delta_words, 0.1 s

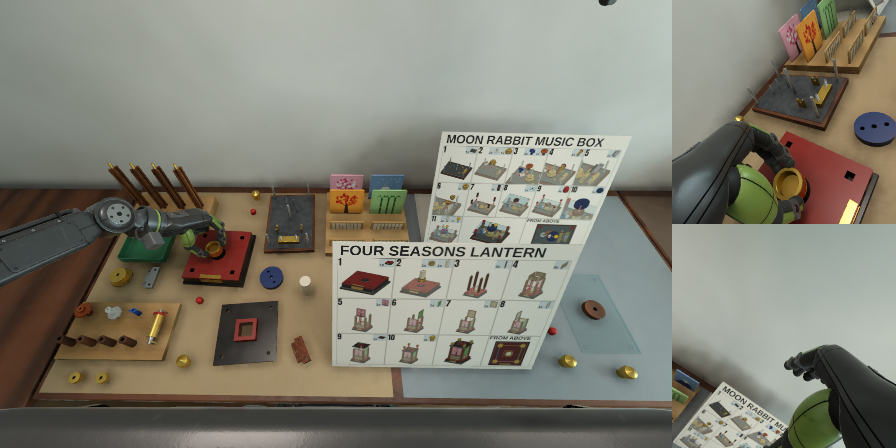R 290 111 434, 0 100 -1, 0 1 100, 96, tips 15 -12 123, 21 106 124, 4 106 125, -13 107 122, -28 104 102. L -302 613 360, 19 97 -13, -60 1 -80, 30, tips 15 -23 124, 23 -67 125, 6 -68 125, -10 -43 56, -22 -41 51. Base. Head 0 55. Camera 682, 0 82 57, 100 0 0

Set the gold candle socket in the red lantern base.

R right 0t500500500i500500500m500500500r500500500 L right 1 down 2 tipaway 0 close 15t501486497i499506499m500507497r500500500l500500500 B500500500 E499499
